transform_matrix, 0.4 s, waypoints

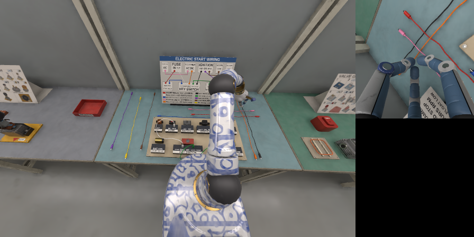R 604 -329 120, 7 -54 -84, -11 83 -55, 8, tips 0 -8 146, 12 7 147, -12 7 146. Base. Head 0 55. Camera 12 151 771, 57 0 -82, 0 -100 0
matrix: -0.992 -0.105 0.071 0.604 -0.127 0.829 -0.545 -0.329 -0.002 -0.549 -0.836 0.120; gripper: 0.008; thumb: 0.000 -0.008 0.146; index: 0.012 0.007 0.147; middle: -0.012 0.007 0.146
base: 0.000 0.000 0.000
head: 0.000 0.960

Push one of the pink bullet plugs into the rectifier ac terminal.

matrix: -0.995 -0.052 0.080 0.621 -0.095 0.613 -0.784 -0.416 -0.008 -0.788 -0.615 0.067
